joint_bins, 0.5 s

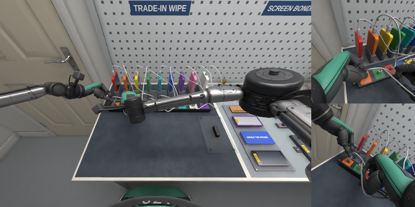R joints 86 14 -102 107 24 -70 104, 457 139 80, 20 26 -95, 96 15 24, 0, tips 18 39 107, 19 52 108, 6 44 64, -10 42 57, -22 41 52. L joints 91 73 -107 103 101 -22 32, 522 224 78, -3 -61 -79, -100 0 3, 0, tips 15 -38 125, 16 -52 126, 6 -44 67, -10 -41 59, -22 -41 54. Torso joints 286. Base. Head 0 43. Camera 118 1 489, 67 0 -74, 0 -100 0

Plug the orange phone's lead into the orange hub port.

123 114 131 124 126 102 142 0 128 128 128 128 128 128 128 128 128 128 128 128 128 128 128 128 129 128 129 127 128 129 0 128 128 128 128 128 128 128 128 128 128 128 128 128 128 128 128 128 128 128 128 128
